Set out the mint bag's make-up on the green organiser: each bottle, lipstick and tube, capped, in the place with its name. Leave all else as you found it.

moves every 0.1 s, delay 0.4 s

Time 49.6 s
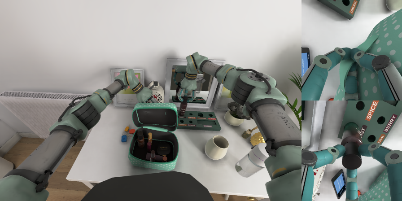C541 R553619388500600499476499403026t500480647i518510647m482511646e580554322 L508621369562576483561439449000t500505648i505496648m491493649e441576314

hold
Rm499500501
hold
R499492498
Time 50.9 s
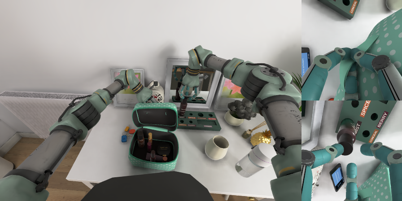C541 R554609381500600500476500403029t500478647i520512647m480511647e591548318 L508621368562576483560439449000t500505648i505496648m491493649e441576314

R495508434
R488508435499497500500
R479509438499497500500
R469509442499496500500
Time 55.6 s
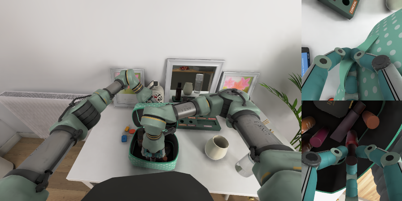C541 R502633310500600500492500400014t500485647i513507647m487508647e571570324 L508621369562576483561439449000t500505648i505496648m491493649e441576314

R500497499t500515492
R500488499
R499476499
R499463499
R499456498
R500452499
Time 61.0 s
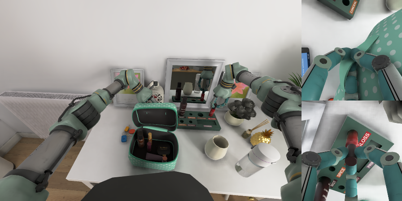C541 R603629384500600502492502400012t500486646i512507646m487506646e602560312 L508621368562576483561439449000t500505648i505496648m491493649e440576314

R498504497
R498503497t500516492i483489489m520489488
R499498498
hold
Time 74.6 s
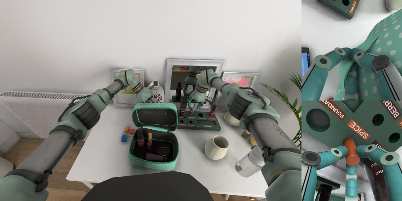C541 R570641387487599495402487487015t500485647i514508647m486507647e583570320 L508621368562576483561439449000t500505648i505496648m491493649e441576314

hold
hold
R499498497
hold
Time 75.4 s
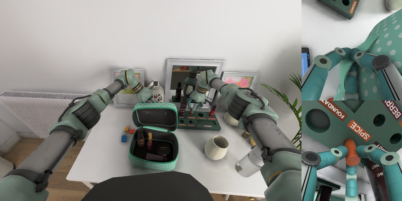C541 R570641387487599495402487488015t500485647i514508647m486507647e583571320 L508621368562576483561439449000t500505648i505496648m491493649e441576314

Rt500498500i502501500m498501500
Rt500497499i503501499m497501499
Rt500495499i505503499m496503499
Rt500493500i506504499m495504500
Rt500495500i504503499m496503500
Rt500498500i502501500
hold
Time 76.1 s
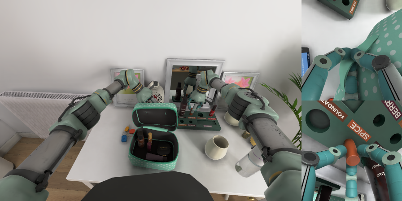C541 R570641387487599495402487488020t500482647i516509648m484509647e583571320 L508621368562576483561439449000t500505648i505496648m491493649e441576314

R499494497
R499484497
R499471497
R499458497
R498450495t500497500i502502500m498502500 L499498497
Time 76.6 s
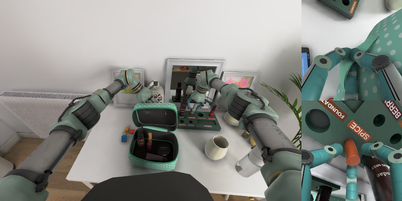C541 R570641387487599495402487487032t500476646i521512647m479512647e583571320 L508620368562576483561439449000t500505648i505496648m491493649e441576314

R497447488
R496453478500499499500i502501500
R494469464500498499500
R492483453501496499500m499500500
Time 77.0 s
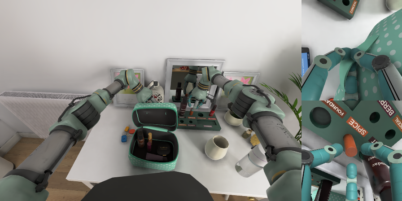C541 R570631387487599495402487487032t500476646i521512647m479512647e587564319 L508621368562576483561439449000t500505648i505496648m491493649e440576314

R490494444501496499500
R489498437501495499500
R488500434500495499500
R487501432500495499500
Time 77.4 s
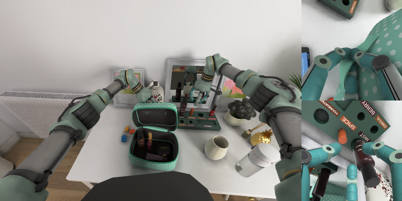C541 R568617379489599495402488486037t500473646i523513647m477514647e601558313 L508620368562576483560439449000t500505648i505496648m491493649e440576314

R486501432500495499500
R485502432500495499500
R480502435500495498500
R473502438500494498500
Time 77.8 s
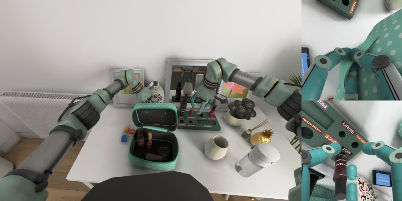C541 R565617360490599496402490481038t500473646i523513647m477514647e612559305 L508620368562576483561439449000t500505648i505496648m491493649e440576314

R461502447501494498500
R451502457501493498500
R441502473501493499500
R436502487500494499500
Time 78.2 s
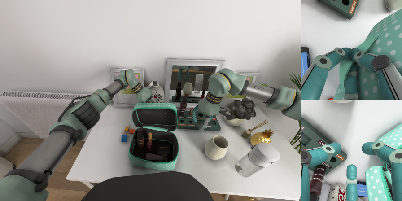C541 R560617337493600497403492475038t500473646i523513647m477514647e621561296 L508620369562576483561439449000t500505648i505496648m491493649e440576314

R433501500500494499500
R433501509501495498500
R434501514501495498500
R434501516501495499500
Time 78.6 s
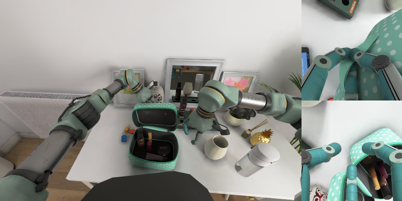C541 R545619321495600498406495467038t500473646i523513647m477514647e614563302 L508620369562576483561439449000t500505648i505496648m491493649e440576315

R434501516501495499500
R435500516502495499500
R439501515502496499500
R445501513502496499500
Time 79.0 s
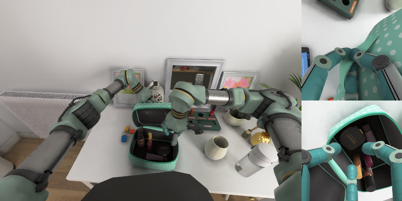C541 R522620323498600498408497461038t500473646i523513647m477514647e592565317 L508620368562576483561439449000t500505648i505496648m491493649e441576314

R457502510
R470504507501498500500
R484504504
R493503501
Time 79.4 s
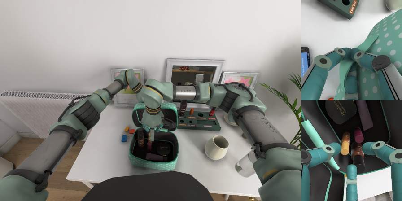C541 R499620329500600499410500456038t500473646i523513647m477514647e569565325 L508620368562576483561439449000t500505648i505496648m491493649e441576314

hold
hold
hold
hold
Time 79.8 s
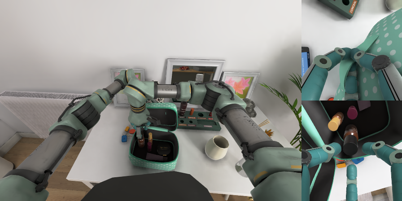C541 R487622333501600500412501453038t500473646i523513647m477514647e556565326 L508620368562576483560439449000t500505648i505496648m491493649e441576314

hold
R501499500
R502499500
hold
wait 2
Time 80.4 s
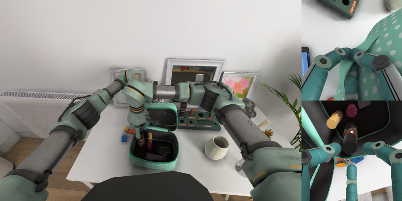C541 R486622333500600501412500453038t500473646i523513647m477514647e556565326 L508620368562576483560439449000t500505648i505496648m491493649e441576314

R500506500
R501513500500499500500
R501519500
R501518500
R500515500
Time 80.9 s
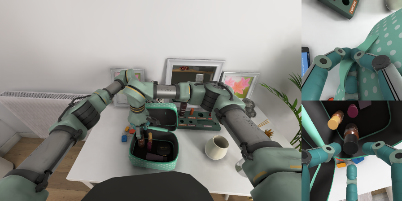C541 R486622333500600501412500453038t500473646i523513647m477514647e556565326 L508620368562576483560439449000t500505648i505496648m491493649e441576314

R500513499
R500508499500500500500
hold
hold
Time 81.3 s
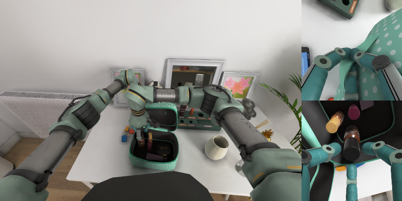C541 R487628334500600500412500452038t500473646i523513647m477514647e556569325 L508620368562576483560439449000t500505648i505496648m491493649e441576314

Rt500504500i496498500m504498500
Ri495497500m504497500
Rt500504500m504497500
Rt500504500i495497500m505497500
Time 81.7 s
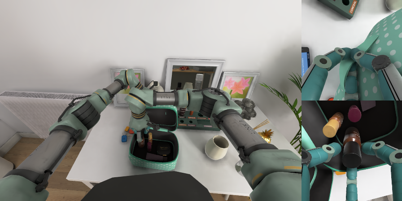C541 R487632334500600500412500452038t500473646i523513647m477514647e556571325 L508620368562576483560439449000t500505648i505496648m491493649e441576314

Rt500504500i495497500m505498500
Rt500504501i499500500m501500500
Rt500503499i494497497m505497497
Rt500508496i486493493m513492493
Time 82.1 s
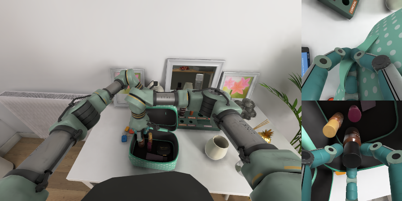C541 R487632334500600500412500452030t500477646i519511647m480511647e556571325 L508620368562576483560439449000t500505648i505496648m491493649e441576314

Rt500514492i479488487m521488488
Rt500515492i479488487m521488488
Ri480489488
Rm521489488
hold
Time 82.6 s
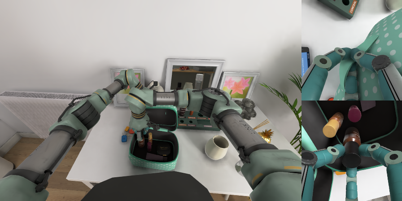C541 R487632334500600500412500452025t500480647i517510647m481510647e556571325 L508620368562576483560439449000t500505648i505496648m491493649e441576314

hold
R500497499
R500487499
R500474499
R500462499
R500455498
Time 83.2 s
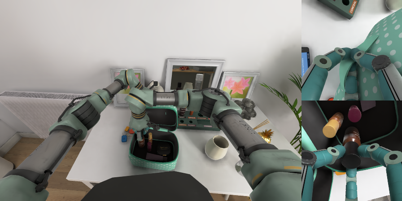C541 R487632334500600500412500452023t500481646i516509646m482510646e556571325 L508620368562576483560439449000t500505648i505496648m491493649e441576314

R500451498
R501450499
R507453499
R516459498
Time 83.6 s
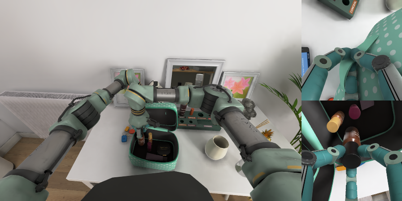C541 R487625334500600500412500452023t500481646i516509646m482510646e556567326 L508620368562576483560439449000t500505648i505496648m491493649e441576314

R534472496
R551484495
R564493494
R568496494
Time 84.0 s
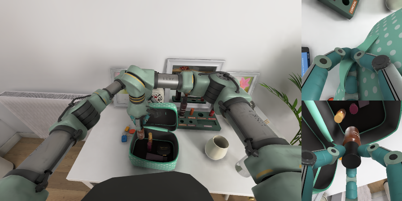C541 R487608334500600500412500452023t500481646i516509646m482510646e557555326 L508620368562576483560439449000t500505648i505496648m491493649e441576314

R568497494
R567497494
R567497497500499499500
R567496502
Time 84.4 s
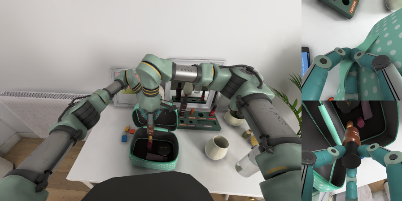C541 R503601333500600500412500452023t500481646i516509646m482510646e572550324 L508620368562576483560439449000t500505648i505496648m491493649e441576314

R566496510
R563496517
R560496527
R555496534
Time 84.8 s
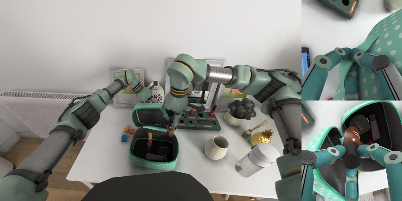C541 R527601331500600501412500452023t500481646i516509646m482510646e595550316 L508620368562576483560439449000t500505648i505496648m491493649e441576314

R550496543
R545496548500499500500
R540496553i481490489m522489488
R536496555
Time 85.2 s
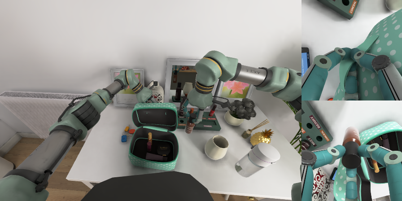C541 R550600337500600500413500452023t500481646i516509646m482510646e612548305 L508620369562576483561439449000t500505648i505496648m491493649e440576314

R533496557
R532496557
R531496554
R528498549
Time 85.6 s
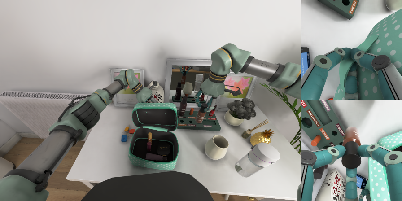C541 R567599353499600499413499451023t500481646i516509646m482510646e615546302 L508620369562576483561439449000t500505648i505496648m491493649e440576314

R521504538
R514512527
R506521514501499499500
R502526505
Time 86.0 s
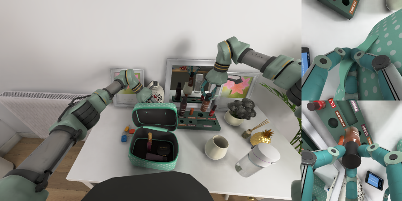C541 R579599374499600499413499451023t500481646i516509646m482510646e606544308 L508620368562576483561439449000t500505648i505496648m491493649e440576314

R499528499
R498529498
R498529498
R498529498
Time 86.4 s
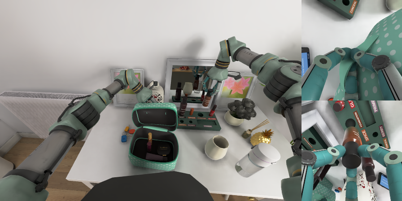C541 R586602385499600499413499451023t500481646i516509646m482510646e596546315 L508620368562576483561439449000t500505648i505496648m491493649e440576314

R498526498
R499522498
R499513498
hold
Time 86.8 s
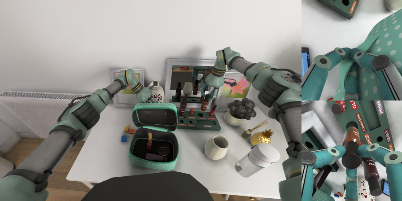C541 R586613386500600500413500450023t500481646i516509646m482510646e596552315 L508620368562576483561439449000t500505648i505496648m491493649e440576314

hold
hold
hold
hold
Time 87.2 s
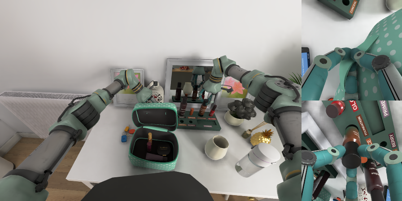C541 R586622386500600500413500450023t500481646i516509646m482510646e596557315 L508620368562576483561439449000t500505648i505496648m491493649e440576314

R499497497t499514493i480491489
R498497497
hold
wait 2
R499499497
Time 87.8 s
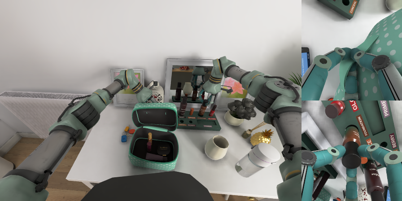C541 R586623386500600500413500450023t500481646i516510646m482510646e596557315 L508620368562576483561439449000t500505648i505496648m491493649e440576314

R498501497
R498504497
R498505498
R499505498
R499504498
R499504498
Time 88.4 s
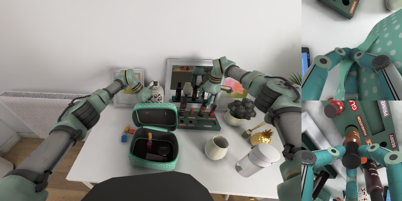C541 R586623385500600500413500450023t500481645i516510646m482510646e597558315 L508620368562576483561439449000t500505648i505496648m491493649e440576314

R499505498
R499505498
R499505498
R499505498
